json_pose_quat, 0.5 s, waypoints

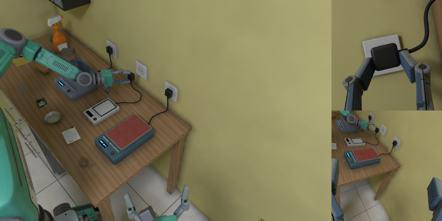R 372 -317 407, 44 86 -27, 90 -42 12, 116. L 635 404 128, 97 -22 -11, -12 -1 -99, 40. Base. Camera 225 -530 965, 40 55 -73, 85 -53 6
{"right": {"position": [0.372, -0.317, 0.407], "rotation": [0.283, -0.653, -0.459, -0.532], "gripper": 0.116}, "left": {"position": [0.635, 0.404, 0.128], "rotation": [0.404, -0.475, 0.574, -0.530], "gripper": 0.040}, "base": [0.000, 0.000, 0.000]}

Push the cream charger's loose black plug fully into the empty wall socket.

{"right": {"position": [0.372, -0.317, 0.408], "rotation": [0.282, -0.653, -0.459, -0.532]}, "left": {"position": [0.640, 0.405, 0.128], "rotation": [0.418, -0.461, 0.576, -0.530], "gripper": 0.030}, "base": [0.000, 0.000, -0.001]}
